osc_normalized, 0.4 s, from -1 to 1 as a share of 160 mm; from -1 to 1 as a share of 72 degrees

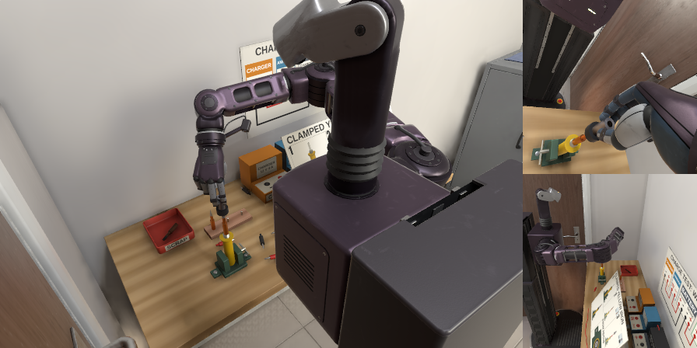R 363 61 228, -4 0 -100, -84 54 3, 9, tips 12 29 104, 20 49 105, 5 51 105, -9 36 47, -19 36 43. Base. Camera -189 265 697, 71 -40 -58, -52 -85 -6

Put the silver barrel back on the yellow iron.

[0.001, -0.003, -0.195, 0.000, 0.000, 0.000, 1.00, 0.000, 0.000, 0.000, 0.000, 0.000, 0.000, 0.000, 0.000, 0.000, 0.000, 0.000, 0.000, 0.000, 0.000, 0.000, 0.000, 0.000, 0.000]
